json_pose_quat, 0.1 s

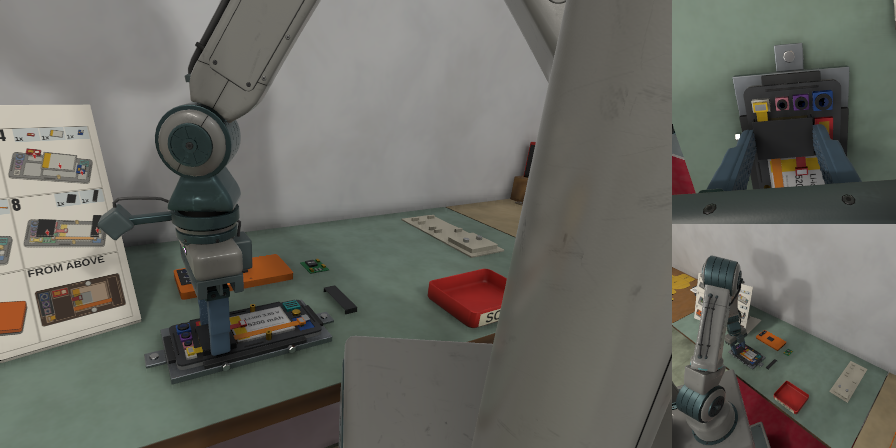R 224 374 32, 0 -1 -100, 87 48 0, 50. Base. Camera -196 232 325, 94 1 -34, 3 -100 5
{"arm": {"position": [0.224, 0.374, 0.032], "rotation": [0.004, 0.508, 0.861, -0.005], "gripper": 0.050}, "base": [0.000, 0.000, 0.000]}

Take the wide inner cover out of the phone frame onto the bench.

{"arm": {"position": [0.225, 0.374, 0.038], "rotation": [0.004, 0.508, 0.862, -0.003], "gripper": 0.042}}
